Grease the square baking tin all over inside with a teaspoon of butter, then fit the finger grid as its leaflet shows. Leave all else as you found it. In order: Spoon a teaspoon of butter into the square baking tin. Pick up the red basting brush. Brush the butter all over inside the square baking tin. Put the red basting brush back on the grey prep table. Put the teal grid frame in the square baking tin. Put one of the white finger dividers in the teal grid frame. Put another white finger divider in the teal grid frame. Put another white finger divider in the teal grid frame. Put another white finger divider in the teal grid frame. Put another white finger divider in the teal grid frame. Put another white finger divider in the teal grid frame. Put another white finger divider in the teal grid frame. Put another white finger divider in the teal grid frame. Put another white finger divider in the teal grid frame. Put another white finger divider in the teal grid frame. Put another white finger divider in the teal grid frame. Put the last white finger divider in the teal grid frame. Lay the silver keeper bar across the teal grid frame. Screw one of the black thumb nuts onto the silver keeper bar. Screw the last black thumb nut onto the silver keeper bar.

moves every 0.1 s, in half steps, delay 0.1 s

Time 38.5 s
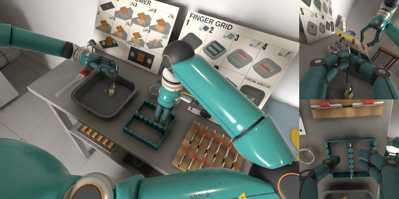C551 R517618329500600500448500414033t500474646i512524647m488524647e554573266 L466620384589504455461459418000t500508645i512493647m488493647e362578374

L487498479501500499500
L487498479503502497500
L487494479506502497500e486486494
L486490480510500496500
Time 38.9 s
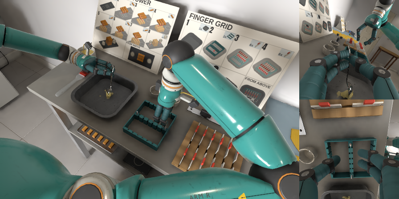C551 R516618329500600500448500414033t500474646i512524647m488524647e554573267 L463619379589504455459462417000t500508645i512493647m488493647e357576373

L482478476516500490500
L476468470521500487500
L477472475520500489500
L484480482516500490500
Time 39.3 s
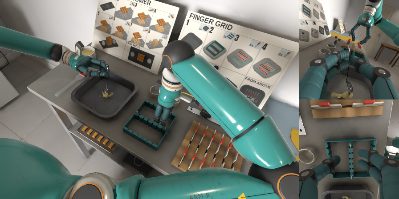C551 R516618329500600500448500414033t500474646i512524647m488524647e554574267 L459614374590503456458475413000t500508645i512493647m488493647e351573372

L493490490
hold
hold
hold
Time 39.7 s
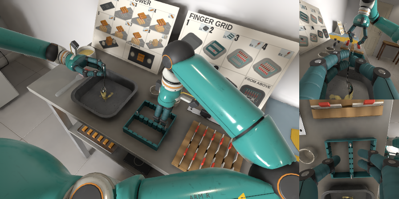C551 R517618329500600500448500414033t500474646i512524647m488524647e554574267 L457612372590502456457481412000t500508645i512493647m488493647e347572370

hold
L500500500
hold
hold
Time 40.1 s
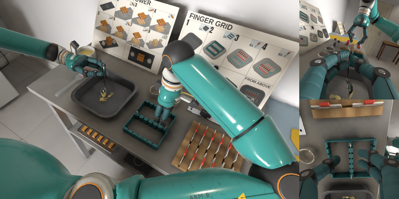C551 R516618329500600500448500414033t500474646i512524647m488524647e554574267 L457612372590503456457481412000t500508645i512493647m488493647e347572370

hold
hold
hold
hold
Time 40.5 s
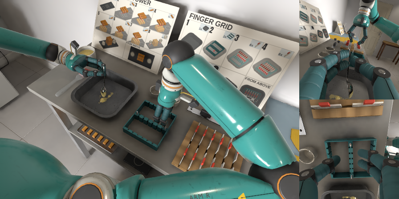C551 R516618329500600500448500414033t500474646i512524647m488524647e554574267 L457612372590503456457481412000t500508645i512493647m488493647e347572370

hold
hold
hold
hold
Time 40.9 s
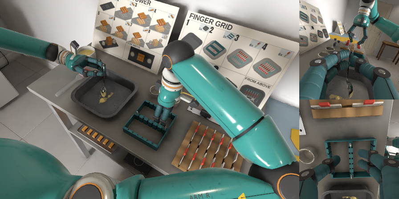C551 R516618329500600500448500414033t500474646i512524647m488524647e554574267 L457612372590503456457481412000t500508645i512493647m488493647e347572370

L496494499506504497500
L489488497513508493500
L480482497521512487500
L473476496530518484500
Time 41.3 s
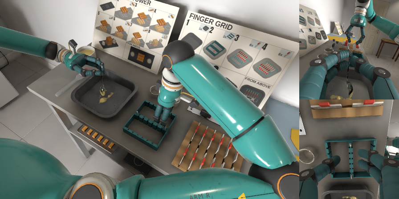C551 R517618329500600500448500414033t500474646i512524647m488524647e554574267 L455610372587502451451491413000t500508645i512493647m488493647e346572370

L463470494540524480500
L453466493548528475500e493484493
L445470493551532472500
L439476496554534472500
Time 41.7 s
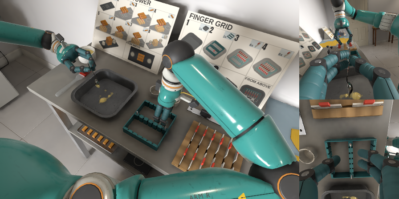C551 R516618329500600500448500414033t500474646i512524647m488524647e554573267 L446604370578506438438524425000t500508645i512493647m488493647e344570369

L432490503558534476500
L426506508562534480500
L421526514565530489500
L415546520565526497500i500509497e470478479
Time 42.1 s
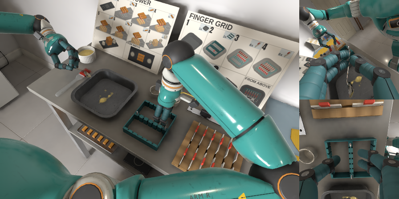C551 R517618329500600500448500414033t500474646i512524647m488524647e554573266 L428605371561530427430564467000t500508646i512493647m488493647e339567366

L412556525566524501500
L409562531568524503500
L409566537568524503500
L411568541566522504500
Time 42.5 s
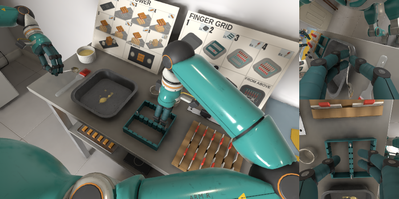C551 R517618329500600500448500414033t500474646i512524647m488524647e554573266 L408619378549565442428568515000t500508646i512493648m488493647e329564360

L419562541559520503500e443516472
L432552540549516501500e452516475
L449542531537512503500e466510480
L465534524525510503500
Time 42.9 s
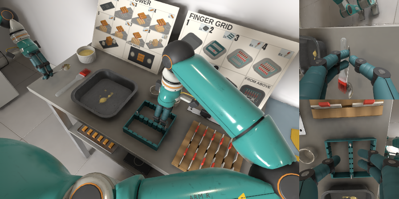C551 R516618329500600500448500414033t500474646i512524647m488524647e554573266 L394631387543582463431556545000t500508646i512493648m488493647e320567355

L479530516516506501500
L489530506508502500500
L496528501
L499526501
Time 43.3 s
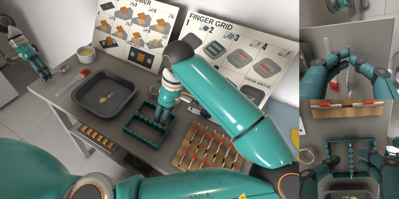C551 R516618329500600500448500414033t500474646i512524647m488524647e554573266 L390638390541586470432551553000t500508646i512493648m488493647e316569354

hold
L501504499
hold
L500500500
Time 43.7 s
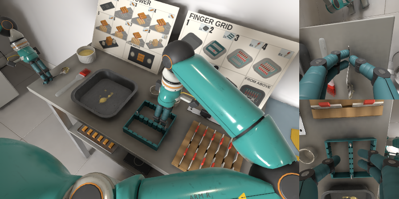C551 R516618329500600500448500414033t500474646i512524647m488524647e554573266 L390640389541586470432551553000t500508646i512493648m488493647e317570354

Lt500493497i500507497m500505498
L500498500t500498499i500502499m500502499
Lt500501500i500499500m500499500
L500496500t500502500i500498500m500498500
